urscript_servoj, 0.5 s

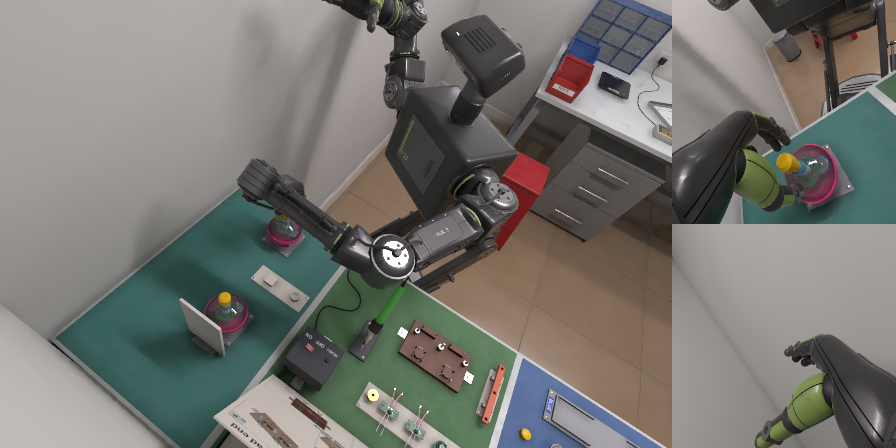R joints 11 135 52 138 -131 58 -2, 341 -98 568, 71 70 5, 62 -65 43, 96, tips 15 -12 123, 21 106 124, 4 106 125, -13 107 122, -28 104 102. L joints 89 16 -78 68 122 -99 -84, 456 20 122, 1 0 -100, 79 61 1, 50, tips 16 -14 124, 24 -79 125, 6 -80 125, -10 -41 63, -22 -39 57. Torso joints 312. Base. Camera 682 552 856, -36 -50 -79, -91 36 19
servoj([0.1837, 2.3634, 0.9044, 2.4093, -2.2826, 1.0069, -0.0309]) # right
rq_move(0) # right
set_thumb([0.015, -0.012, 0.123]) # right
set_index([0.021, 0.106, 0.124]) # right
set_middle([0.004, 0.106, 0.125]) # right
set_ring([-0.013, 0.107, 0.122]) # right
set_little([-0.028, 0.104, 0.102]) # right
servoj([1.5490, 0.2750, -1.3602, 1.1858, 2.1208, -1.7199, -1.4741]) # left
rq_move(121) # left
set_thumb([0.016, -0.014, 0.124]) # left
set_index([0.024, -0.079, 0.125]) # left
set_middle([0.006, -0.080, 0.125]) # left
set_ring([-0.010, -0.041, 0.063]) # left
set_little([-0.022, -0.039, 0.057]) # left
set_torso([0.312])
set_base([0.000, 0.000, 0.0000])

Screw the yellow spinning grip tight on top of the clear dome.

servoj([0.1849, 2.3632, 0.9041, 2.4090, -2.2801, 1.0055, -0.0337]) # right
servoj([1.5835, 0.2689, -1.3346, 1.1757, 2.1406, -1.7549, -1.4476]) # left
set_index([0.024, -0.080, 0.125]) # left
set_middle([0.006, -0.079, 0.125]) # left
set_ring([-0.010, -0.040, 0.066]) # left
set_little([-0.021, -0.039, 0.060]) # left
set_base([0.000, 0.000, -0.0001])
